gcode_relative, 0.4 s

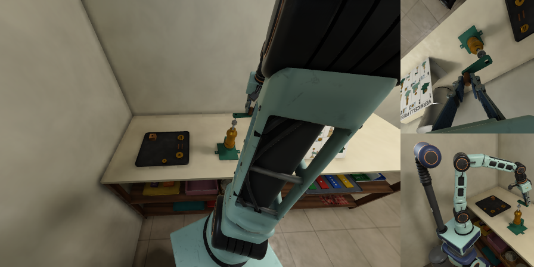R 397 -319 1133, 26 -21 -94, 63 77 0, 19. Base. Head -22 45. Camera -5 104 1498, 66 -27 -71, -38 -93 0

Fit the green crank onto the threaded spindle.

G91 G1 X-1.5 Y0.5 Z-10.8 A0.0 B0.0 C0.3 S7.8
